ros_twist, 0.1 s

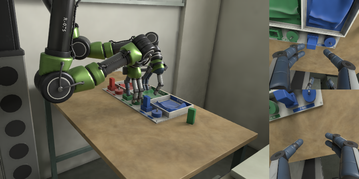R 340 -159 137, 0 0 -100, -17 -99 0, 60, tips 0 -39 145, 12 38 147, -12 38 146. L 490 -109 121, -19 2 -98, 5 -100 -3, 50, tips 0 34 146, 12 -33 146, -12 -33 147. Base. Camera -203 -893 513, 56 75 -35, 81 -59 4

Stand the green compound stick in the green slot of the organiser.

right_twist: {linear: {x: 0.000, y: 0.000, z: 0.000}, angular: {x: 0.00, y: 0.00, z: 0.00}}
right_gripper: {position: 0.060}
right_thumb: {thumb_x: 0.000, thumb_y: 0.000, thumb_z: 0.000}
right_index: {index_x: 0.000, index_y: 0.000, index_z: 0.000}
right_middle: {middle_x: 0.000, middle_y: 0.000, middle_z: 0.000}
left_twist: {linear: {x: 0.179, y: -0.163, z: -0.030}, angular: {x: 0.05, y: -0.37, z: 0.56}}
left_gripper: {position: 0.050}
left_thumb: {thumb_x: 0.000, thumb_y: 0.000, thumb_z: 0.000}
left_index: {index_x: 0.000, index_y: 0.000, index_z: 0.000}
left_middle: {middle_x: 0.000, middle_y: 0.000, middle_z: 0.000}
cmd_vel: {linear: {x: 0.000, y: 0.000}, angular: {z: 0.00}}
